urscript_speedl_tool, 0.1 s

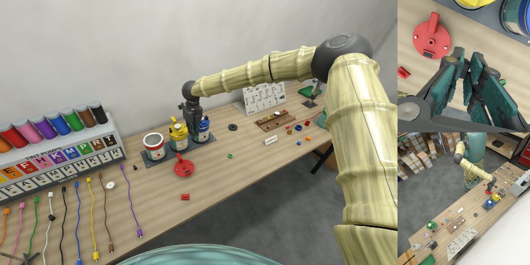R -28 602 649, 0 100 -1, 82 0 58, 11. Base. Camera 818, 0 68 73, 100 0 0

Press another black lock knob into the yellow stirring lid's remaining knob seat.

speedl(in_tool([0.252, 0.041, 0.012, 0.00, 0.00, 0.24]), a=5)
rq_move(254)
set_base([0.000, 0.000, 0.00])
